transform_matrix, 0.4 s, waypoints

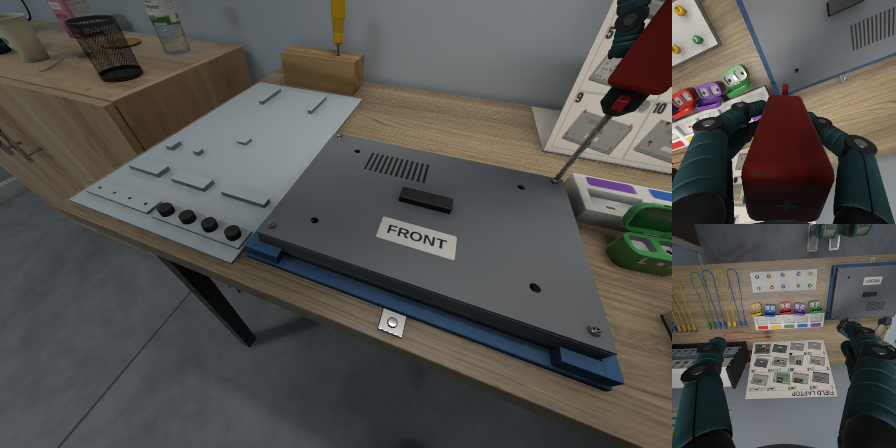R 397 -388 484, 0 0 -100, 0 100 0, 126, tips 0 -75 146, 12 74 147, -12 74 147. L 516 -140 179, -2 1 -100, 41 91 0, 35, tips 0 27 145, 12 -25 146, -12 -25 145. Base. Head 22 49. Camera 178 29 237, 61 24 -75, 37 -93 0
right matrix: -1.000 0.001 0.003 0.397 0.001 1.000 0.001 -0.388 -0.003 0.001 -1.000 0.484; gripper: 0.126; thumb: 0.000 -0.075 0.146; index: 0.012 0.074 0.147; middle: -0.012 0.074 0.147
left matrix: -0.912 0.409 -0.019 0.516 0.409 0.913 0.010 -0.140 0.021 0.002 -1.000 0.179; gripper: 0.035; thumb: 0.000 0.027 0.145; index: 0.012 -0.025 0.146; middle: -0.012 -0.025 0.145
base: 0.000 0.000 0.000
head: 0.379 0.851

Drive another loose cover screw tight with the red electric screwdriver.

right matrix: -1.000 0.001 0.004 0.398 0.001 1.000 0.003 -0.388 -0.004 0.003 -1.000 0.485
left matrix: -0.912 0.410 -0.021 0.516 0.410 0.912 0.011 -0.140 0.024 0.001 -1.000 0.176; gripper: 0.020; thumb: 0.000 -0.018 0.120; index: 0.012 0.014 0.126; middle: -0.012 0.013 0.126
